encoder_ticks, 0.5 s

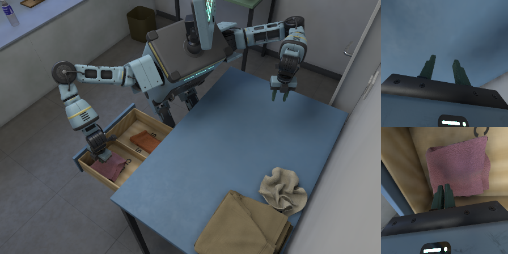R joints 74 123 -90 127 -98 53 -105, 140 -570 721, -19 -7 -98, 90 39 -20, 4. L joints 147 56 -101 114 105 -91 18, 468 267 931, 1 -1 -100, 63 78 0, 41. Torso joints 307. Base. Camera 1080 -635 1962, -53 34 -77, 56 83 -3
2893,3447,1026,3492,936,2646,851,4,3723,2685,893,3350,3242,1007,2256,41,307,0,0,2048

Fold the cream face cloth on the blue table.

2910,3471,1033,3501,956,2662,829,9,3723,2685,893,3350,3242,1007,2256,41,307,0,0,2048
